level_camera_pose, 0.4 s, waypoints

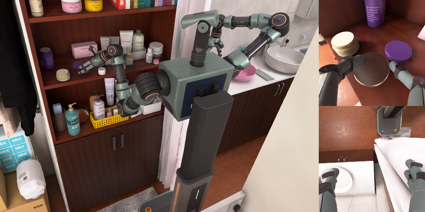R 379 733 1454, 0 100 0, -87 0 -49, 126, tips 0 -75 146, 12 74 147, -12 74 147. L -377 781 1322, -81 57 11, 21 11 97, 60, tips 0 43 146, 12 -24 145, -12 -44 147. Camera 2120, 5 61 79, 100 -8 0
R595683613500600500413500451126t500500500i500500500m500500500 L406695580419557511521511597060t500500500i500500500m500500500

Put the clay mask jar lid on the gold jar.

L388686574420557518529511595046t500488499m500518498
